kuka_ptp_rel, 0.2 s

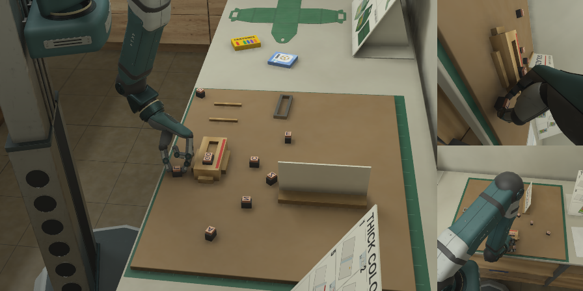R joints 50 69 137 -75 -48, 280 -282 35, -13 -54 -83, 97 -23 0, 11, tips 14 27 124, 15 63 126, 7 43 72. Torso joints 841. Base. Camera 282 -1461 960, 7 80 -59, 99 -13 -6

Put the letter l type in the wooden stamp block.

PTP_REL {A1 0.78, A2 -2.31, A3 -0.16, A4 5.45, A5 6.21}
GRIP(7.7)
